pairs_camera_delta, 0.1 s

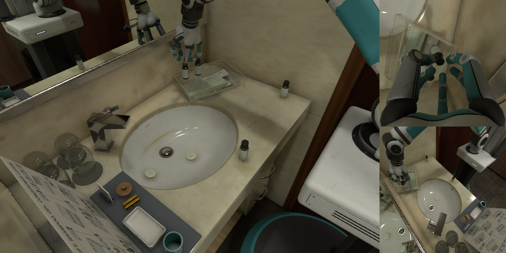R -20 -284 984, -14 55 82, -2 -83 56, 35, tips 0 -28 146, 23 -7 146, 14 20 146, -14 20 146, -23 -8 146. Base. Camera 1416, -4 -74 -68

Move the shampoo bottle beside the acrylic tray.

position x=+2 y=+17 z=+16 rotation rx=+0.1 ry=-0.1 rz=+0.1 grip=-2 thumb thumb_x=+0 thumb_y=-1 thumb_z=+1 index index_x=+2 index_y=-1 index_z=+1 middle middle_x=+1 middle_y=+1 middle_z=+1 ring ring_x=-1 ring_y=+2 ring_z=+1 little little_x=-2 little_y=+0 little_z=+1 | base forward=+0 left=+0 turn_left=+0.0
